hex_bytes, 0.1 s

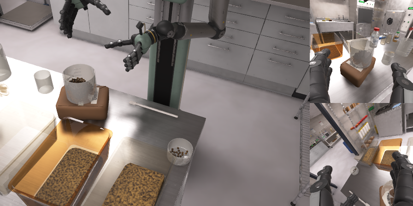R -198 456 862, 35 31 -88, -89 39 -21, 126, tips 0 -75 145, 23 74 147, 0 74 147, -23 74 147. L -108 644 954, -79 20 -58, -59 0 81, 126, tips 0 76 144, 23 -74 147, 0 -74 146, -23 -74 147. Camera 857, 4 68 73, 100 -6 0

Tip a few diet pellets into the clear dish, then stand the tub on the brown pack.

done
